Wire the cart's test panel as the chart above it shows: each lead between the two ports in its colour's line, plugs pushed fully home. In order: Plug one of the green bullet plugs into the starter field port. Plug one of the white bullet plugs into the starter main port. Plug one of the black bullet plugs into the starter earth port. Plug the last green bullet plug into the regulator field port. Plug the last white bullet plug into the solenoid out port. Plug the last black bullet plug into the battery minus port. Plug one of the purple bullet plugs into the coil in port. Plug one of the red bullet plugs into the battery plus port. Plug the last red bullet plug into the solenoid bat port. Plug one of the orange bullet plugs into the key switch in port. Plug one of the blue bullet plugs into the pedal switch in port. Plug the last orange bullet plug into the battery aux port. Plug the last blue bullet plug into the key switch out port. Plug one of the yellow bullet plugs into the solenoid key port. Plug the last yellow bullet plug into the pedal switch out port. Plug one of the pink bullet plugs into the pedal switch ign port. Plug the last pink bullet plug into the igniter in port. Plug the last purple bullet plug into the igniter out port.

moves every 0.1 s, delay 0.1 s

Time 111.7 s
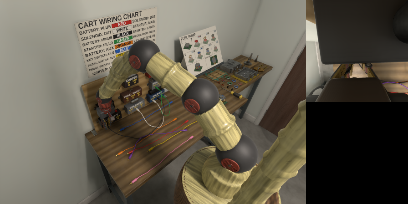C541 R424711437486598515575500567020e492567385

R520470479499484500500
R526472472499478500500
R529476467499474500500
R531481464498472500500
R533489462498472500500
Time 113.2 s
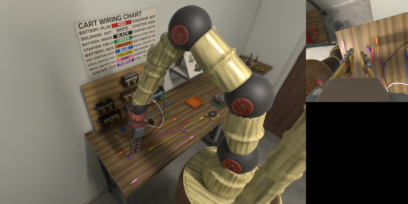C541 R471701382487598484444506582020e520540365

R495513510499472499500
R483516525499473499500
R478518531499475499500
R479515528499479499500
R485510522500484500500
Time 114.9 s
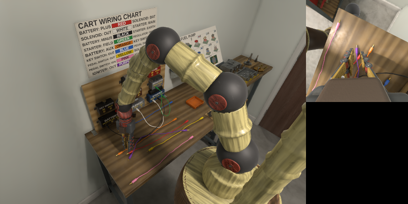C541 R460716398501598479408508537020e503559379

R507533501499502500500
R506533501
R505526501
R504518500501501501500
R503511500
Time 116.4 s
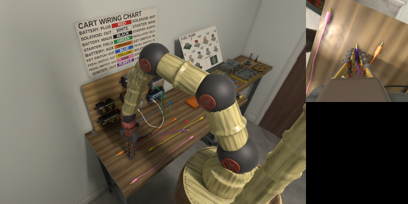C541 R463735398501598478409509540012e498572385

hold
R500501500500500501500
hold
hold
hold
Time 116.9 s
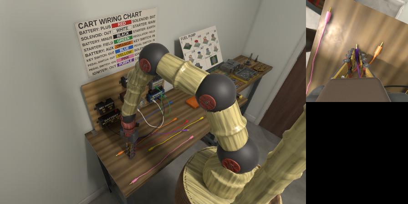C541 R463735398501598479409509540011e498572385

R500496501
R499488501
R499475504500502500500
R500463509500506500500
R500457518500511501500
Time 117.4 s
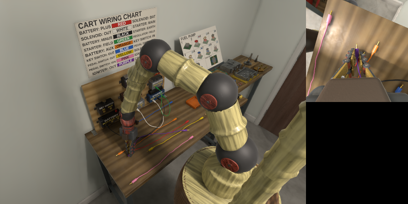C541 R461726400499598479410508544011e502565383

R500456526500516501500
R499455532500519501500
R500454533500521500500
R504455533500521500500
R509456532501521500500
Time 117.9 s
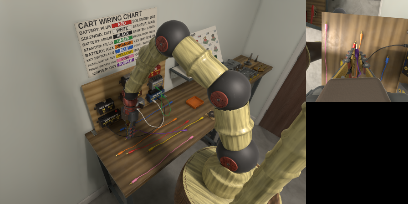C541 R461702417491598481431507572011e514551383

R515457532501520500500
R520458532501520500500
R522459533501520500500
R522460532501520500500
R522460532501520500500
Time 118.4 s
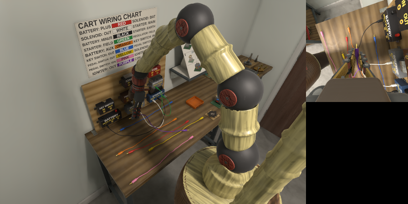C541 R472678436483598489467505594011e529540381

R522460532501521500500
R522459532501521500500
R522460531501520500500
R521458529501520500500
R521458526501520499500
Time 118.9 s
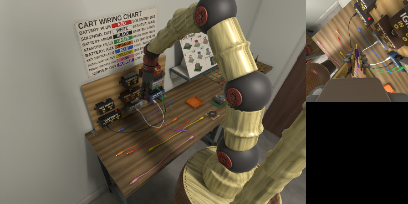C541 R483656454480598497505504600011e540533377

R520459523501519499500
R518460519501517499500
R517459516501517499500
R517459514501517500500
R517458512501517500500
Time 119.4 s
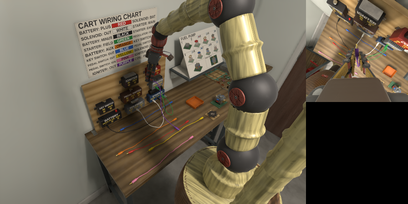C541 R493635464481598505537503593011e547527372

R517458512501517499500
R517458512501517499500
R516458512501517499500
R516457512501517499500
R516458512501516500500
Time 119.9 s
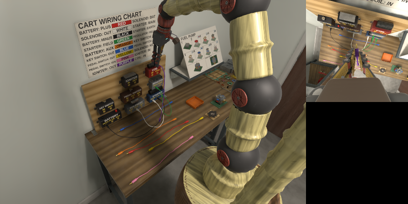C541 R501615471484598512562501578011e551524367

R515463511500514500500
R513468509500513499500
R509478506500509499500
R505486502501505500500
R502493499
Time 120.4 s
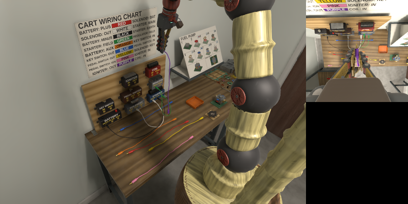C541 R507601476487598515576500564011e553523367

R501496498500501500500
hold
hold
hold
hold
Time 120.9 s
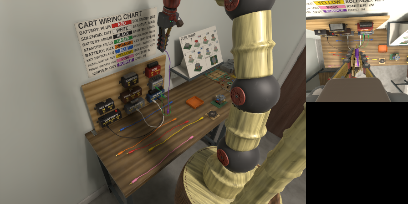C541 R507600476487598514577501564011e553523367

R500498497
R499498495
hold
hold
hold
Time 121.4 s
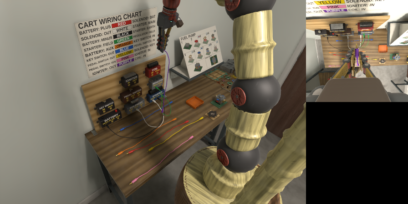C541 R507600475487598515577500564011e553523366

hold
hold
hold
hold
hold
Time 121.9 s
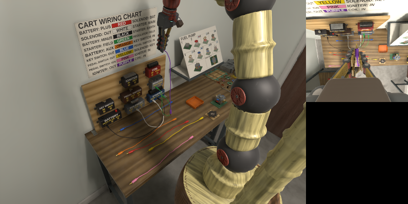C541 R507600475487598515577500564011e553523366

hold
hold
hold
hold
hold
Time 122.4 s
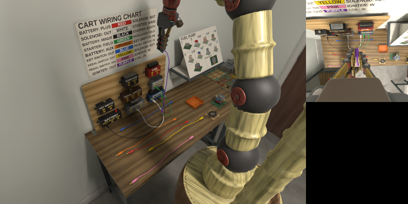C541 R507600475487598515577500564011e553523367

hold
hold
hold
hold
hold
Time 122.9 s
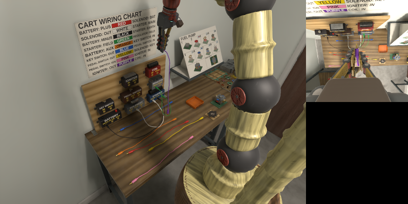C541 R507600475487598515577500564011e553523366

hold
hold
hold
hold
hold
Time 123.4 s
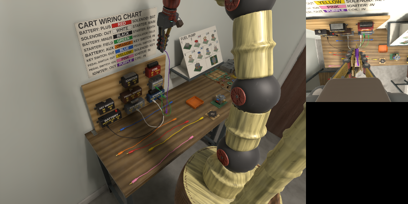C541 R507600475487598515577500564011e553523367

hold
hold
hold
hold
hold
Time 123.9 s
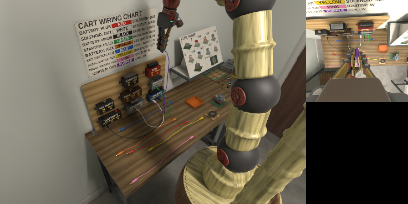C541 R507600475487598515577500564011e553523367

hold
hold
hold
hold
hold
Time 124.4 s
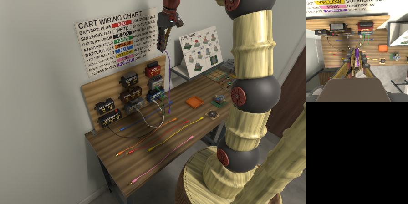C541 R507600475487598515577500564011e553523367

hold
hold
hold
hold
hold
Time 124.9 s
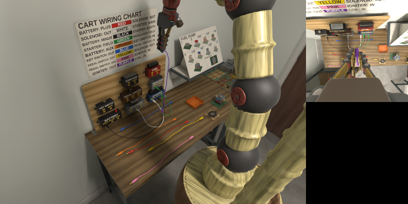C541 R507600475487598515577500564011e553523367

hold
hold
hold
hold
hold
